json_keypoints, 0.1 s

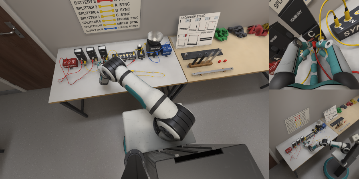R 757 356 815, 97 3 -23, -23 0 -97, 31, tips 0 -23 147, 21 -7 147, 14 22 148, -13 18 147, -21 -7 147. Base. Camera 5 179 1659, 44 -8 -90, -17 -99 0
{"arm": {"points": [639.9, 351.5, 842.7, 762.5, 355.7, 840.6, 750.8, 355.5, 790.4], "thumb": [0.0, -22.5, 146.6], "index": [21.1, -7.1, 146.6], "middle": [13.9, 22.3, 147.5], "ring": [-13.2, 18.2, 146.7], "little": [-21.4, -6.7, 146.5]}, "base": [0.0, 0.0, 0.000]}

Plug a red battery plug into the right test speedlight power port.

{"arm": {"points": [627.2, 351.7, 842.8, 751.0, 355.8, 845.9, 736.9, 355.5, 785.3], "thumb": [0.0, -27.8, 146.6], "index": [27.0, -9.1, 146.6], "middle": [18.5, 27.4, 146.5], "ring": [-15.3, 21.6, 146.6], "little": [-26.5, -8.7, 146.5]}, "base": [-0.2, 0.0, 0.000]}
